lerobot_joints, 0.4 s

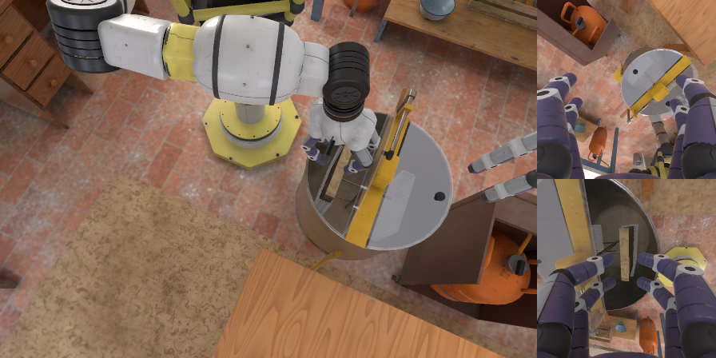R joints 118 -3 -100 77 -63 76 18, 642 210 987, 8 15 -99, -52 -84 -17, 48, tips 29 -38 234, 29 36 233, -29 36 234, -29 -38 234. L joints 129 31 -112 46 114 -112 110, 812 525 1233, 0 0 -100, 11 -99 0, 202, tips 29 117 235, 29 -117 235, -29 -117 235, -29 117 235. Torso joints 492. Camera 958 -29 1825, -31 4 -95, 14 99 0
{"right_j1.pos": 117.7, "right_j2.pos": -3.3, "right_j3.pos": -100.4, "right_j4.pos": 76.9, "right_j5.pos": -63.1, "right_j6.pos": 76.3, "right_j7.pos": 18.3, "right_grip.pos": 24, "right_thumb_x.pos": 29.5, "right_thumb_y.pos": -38.2, "right_thumb_z.pos": 234.1, "right_index_x.pos": 29.5, "right_index_y.pos": 35.9, "right_index_z.pos": 233.4, "right_middle_x.pos": -29.5, "right_middle_y.pos": 36.3, "right_middle_z.pos": 233.7, "right_ring_x.pos": -29.5, "right_ring_y.pos": -37.7, "right_ring_z.pos": 234.4, "left_j1.pos": 128.9, "left_j2.pos": 31.4, "left_j3.pos": -112.1, "left_j4.pos": 46.5, "left_j5.pos": 114.3, "left_j6.pos": -111.8, "left_j7.pos": 109.6, "left_grip.pos": 100, "left_thumb_x.pos": 29.5, "left_thumb_y.pos": 116.8, "left_thumb_z.pos": 234.6, "left_index_x.pos": 29.5, "left_index_y.pos": -116.7, "left_index_z.pos": 234.6, "left_middle_x.pos": -29.5, "left_middle_y.pos": -116.7, "left_middle_z.pos": 234.6, "left_ring_x.pos": -29.5, "left_ring_y.pos": 116.8, "left_ring_z.pos": 234.5, "t1.pos": 492.4}

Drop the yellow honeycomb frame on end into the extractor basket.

{"right_j1.pos": 122.0, "right_j2.pos": -2.6, "right_j3.pos": -97.4, "right_j4.pos": 73.8, "right_j5.pos": -59.0, "right_j6.pos": 82.0, "right_j7.pos": 16.2, "right_grip.pos": 28, "right_thumb_x.pos": 29.5, "right_thumb_y.pos": -41.6, "right_thumb_z.pos": 234.1, "right_index_x.pos": 29.5, "right_index_y.pos": 41.6, "right_index_z.pos": 234.7, "right_middle_x.pos": -29.5, "right_middle_y.pos": 41.7, "right_middle_z.pos": 235.0, "right_ring_x.pos": -29.5, "right_ring_y.pos": -41.9, "right_ring_z.pos": 234.4, "left_j1.pos": 128.9, "left_j2.pos": 31.4, "left_j3.pos": -112.1, "left_j4.pos": 46.4, "left_j5.pos": 114.2, "left_j6.pos": -111.8, "left_j7.pos": 109.5, "left_grip.pos": 100, "left_thumb_x.pos": 29.5, "left_thumb_y.pos": 116.8, "left_thumb_z.pos": 234.6, "left_index_x.pos": 29.5, "left_index_y.pos": -116.7, "left_index_z.pos": 234.6, "left_middle_x.pos": -29.5, "left_middle_y.pos": -116.7, "left_middle_z.pos": 234.6, "left_ring_x.pos": -29.5, "left_ring_y.pos": 116.8, "left_ring_z.pos": 234.5, "t1.pos": 492.2}
